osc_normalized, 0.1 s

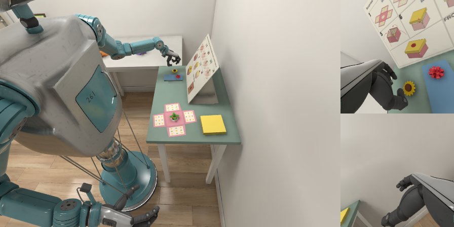R 331 -299 146, 58 70 -42, 77 -64 0, 85, tips 15 -3 124, 21 97 125, 4 97 125. L 359 660 56, 1 0 -100, -85 -53 -1, 18, tips 17 -24 107, 17 -70 108, 6 -43 74. Base. Camera 456 -419 715, -10 66 -75, 100 8 -6

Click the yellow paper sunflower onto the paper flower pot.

[0.000, 0.000, 0.000, 0.000, 0.000, 0.000, -0.77, 0.000, 0.000, 0.000, 0.000, 0.000, 0.000, 0.000, 0.000, 0.000, 0.012, -0.003, -0.062, 0.000, 0.000, 0.000, 0.63, 0.000, 0.000, 0.000, 0.000, 0.000, 0.000, 0.000, 0.000, 0.000, 0.000, 0.000, 0.000]
